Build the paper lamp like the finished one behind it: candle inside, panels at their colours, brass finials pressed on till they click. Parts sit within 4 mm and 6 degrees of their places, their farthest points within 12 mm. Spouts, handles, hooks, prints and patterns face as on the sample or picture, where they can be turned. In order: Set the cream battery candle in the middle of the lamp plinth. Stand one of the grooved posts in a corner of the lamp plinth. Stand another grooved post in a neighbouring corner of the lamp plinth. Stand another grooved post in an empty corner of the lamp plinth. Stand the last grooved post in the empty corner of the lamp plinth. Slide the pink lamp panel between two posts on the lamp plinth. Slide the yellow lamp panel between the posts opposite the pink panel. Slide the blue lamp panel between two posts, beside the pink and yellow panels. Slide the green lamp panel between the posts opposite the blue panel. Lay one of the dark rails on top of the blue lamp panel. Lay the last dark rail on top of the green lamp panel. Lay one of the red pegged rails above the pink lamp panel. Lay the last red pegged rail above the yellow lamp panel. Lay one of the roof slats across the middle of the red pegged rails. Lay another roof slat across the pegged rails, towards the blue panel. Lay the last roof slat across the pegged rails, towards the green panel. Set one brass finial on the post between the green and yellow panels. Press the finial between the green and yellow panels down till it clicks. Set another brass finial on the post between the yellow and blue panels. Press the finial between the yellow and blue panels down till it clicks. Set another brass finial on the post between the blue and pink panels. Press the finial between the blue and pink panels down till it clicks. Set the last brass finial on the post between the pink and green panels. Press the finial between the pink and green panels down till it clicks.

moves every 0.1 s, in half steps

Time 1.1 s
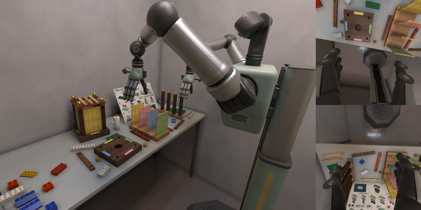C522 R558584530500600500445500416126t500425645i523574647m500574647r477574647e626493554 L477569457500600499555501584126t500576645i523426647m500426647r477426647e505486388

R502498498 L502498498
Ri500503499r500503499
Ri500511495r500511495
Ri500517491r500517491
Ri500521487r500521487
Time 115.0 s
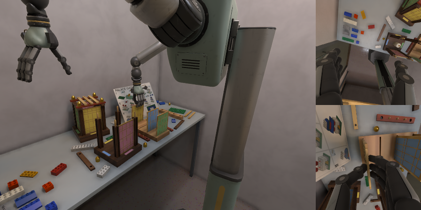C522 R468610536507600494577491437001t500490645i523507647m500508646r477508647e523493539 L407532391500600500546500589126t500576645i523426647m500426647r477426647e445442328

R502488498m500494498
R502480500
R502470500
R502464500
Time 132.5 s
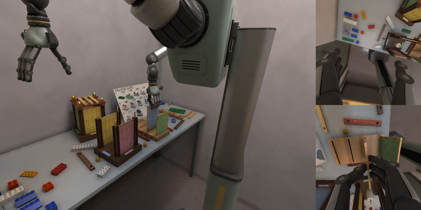C522 R497603512506600494576492436000t500489645i523507646m500507646r477507646e546491548 L407532391500600500546500589126t500576645i523426647m500426647r477426647e445443328

hold
hold
hold
R500482498500496500500
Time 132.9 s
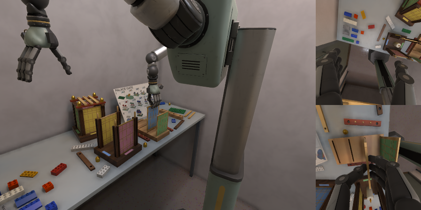C522 R497601512507600494577491436000t500489645i523507646m500507646r477507646e546491548 L407532391500600500546500589126t500576645i523426647m500426647r477426647e445443328

R500464498500492500500
R500442498500486500500
R500424494500478500500e504460500
R496408492500472500500e498450496
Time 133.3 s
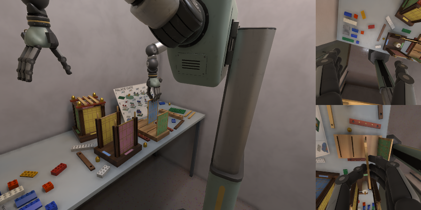C522 R497588511507600495584492447000t500489645i523507646m500507646r477507646e548485548 L407532391500600500546500589126t500576645i523426647m500426647r477426647e445442328

R492402488500468500500e494446494
R488400482500466498500e486434490
R484404478500466498500e476424482
R480410474500466500500e470418472
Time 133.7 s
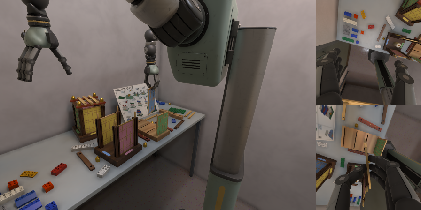C522 R493566507508600497595491470000t500489645i523507646m500507646r477507646e546471546 L407532391500600500546500589126t500576645i523426647m500426647r477426647e444442328

R478416468500464500500e470424470
R474426462500464498500e462430464
R468430458500466498500e458430458
R466440454500466500500e456442458
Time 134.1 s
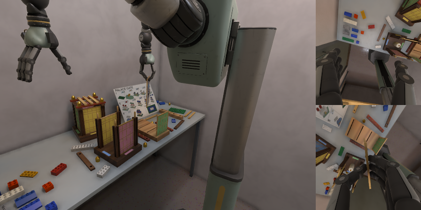C522 R487551499509600500599491495000t500489645i523507646m500507646r477507646e539454539 L407532391500600500546500589126t500576645i523426647m500426647r477426647e444442328

R464450450500466500500e454458460
R460460446500468500500e446468458
R454466442500466500500e442472454
R454474438498466500500e440476450
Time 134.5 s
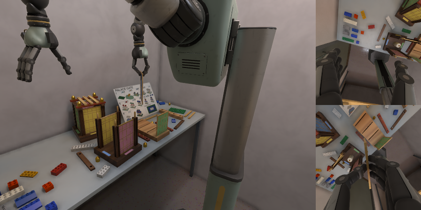C522 R477542487509600502597491521000t500489645i523507646m500507646r477507646e528446529 L407532391500600500546500589126t500576645i523426647m500426647r477426647e444442328

R452480436498466500500
R448486432500466500500
R448494430500464500500
R445498428500464502500
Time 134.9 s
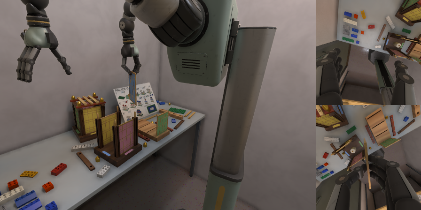C522 R465540473509600505588490546000t500489645i523507646m500507646r477507646e514443517 L407532391500600500546500589126t500576645i523426647m500426647r477426647e444442328

R445498428498466502500
R443500424498464500500e443498420
R441504422500464502500e445500412
R441508424500468502500e447508414
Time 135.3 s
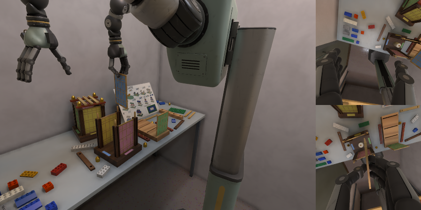C522 R451541456507600507573490567000t500489645i523507646m500507646r477507646e502442500 L407532391500600500546500589126t500576645i523426647m500426647r477426647e444442328

R443512426498470502500e451514416
R456518442498476500500
R470522458500484502500
R482522474500490502500
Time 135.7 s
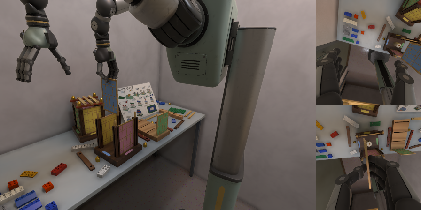C522 R442545444506600508562490578000t500489645i523507646m500507646r477507646e493445484 L407532391500600500546500589126t500576645i523426647m500426647r477426647e444442328

R494520488498492502500
R500512496
hold
hold
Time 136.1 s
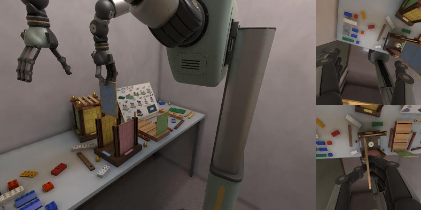C522 R441548443505600507559491580000t500489645i523507646m500507646r477507646e491447483 L407532391500600500546500589126t500576645i523426647m500426647r477426647e444442328

hold
hold
hold
R504500504
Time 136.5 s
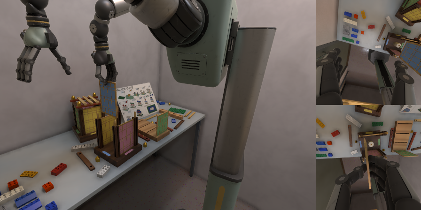C522 R441548443505600507559491580000t500489645i523507646m500507646r477507646e491447483 L407532391500600500546500589126t500576645i523426647m500426647r477426647e444442328

R506498506
R506498504
hold
hold
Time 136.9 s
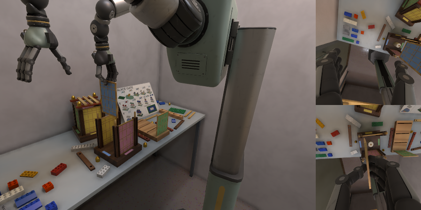C522 R441548444505600507560491580000t500489645i523507646m500507646r477507646e492447483 L407532391500600500546500589126t500576645i523426647m500426647r477426647e444442328

R496498492
R490498484500498498500
R488500480
R488502482500498500500
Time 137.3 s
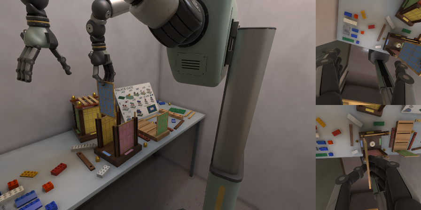C522 R438548440506600507559491580000t500489645i523507646m500507646r477507646e490448479 L407532391500600500546500589126t500576645i523426647m500426647r477426647e444442328

R494508490
R500516498
R504518502
R504518502
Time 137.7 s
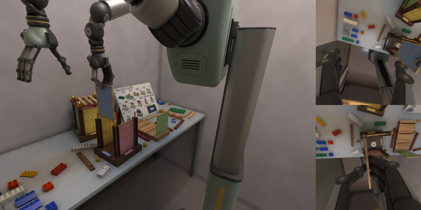C522 R437551440506600507558491581000t500489645i523507646m500507646r477507646e489450478 L407532391500600500546500589126t500576645i523426647m500426647r477426647e444442328

R504520500
R504520500
R504510500
hold
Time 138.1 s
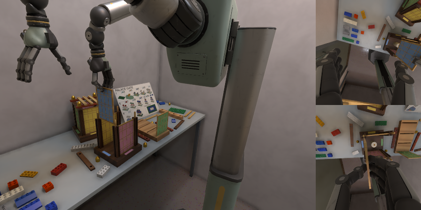C522 R437555439506600507558491581000t500489645i523507646m500507646r477507646e488453478 L407532391500600500546500589126t500576645i523426647m500426647r477426647e444442328

hold
R504498502
hold
R502502502
R500506500
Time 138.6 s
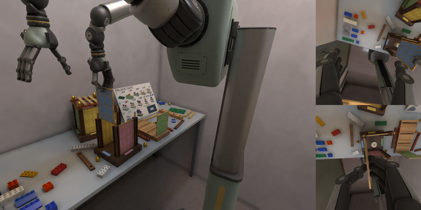C522 R437555440506600507558491581000t500489645i523507646m500507646r477507646e488453478 L407532391500600500546500589126t500576645i523426647m500426647r477426647e444442328

R502508500
R504510500
R504510502
R504508502
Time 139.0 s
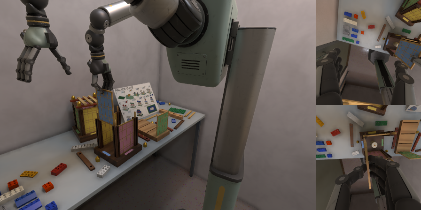C522 R437558440506600507558491581000t500489645i523507646m500507646r477507646e487454478 L407532391500600500546500589126t500576645i523426647m500426647r477426647e444442328

R504504500
R504500500
hold
hold
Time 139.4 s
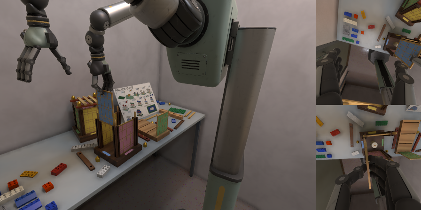C522 R437558439506600507558491581000t500489645i523507646m500507646r477507646e487455478 L407532391500600500546500589126t500576645i523426647m500426647r477426647e444442328

R504512502
R504528502
R504544500
R504556500
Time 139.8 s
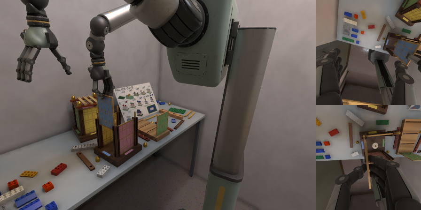C522 R437566439506600507558491581000t500489645i523507646m500507646r477507646e485458477 L407532391500600500546500589126t500576645i523426647m500426647r477426647e444442328

R504562502
R504562502
R504562500e484556496
R504562500e486562502
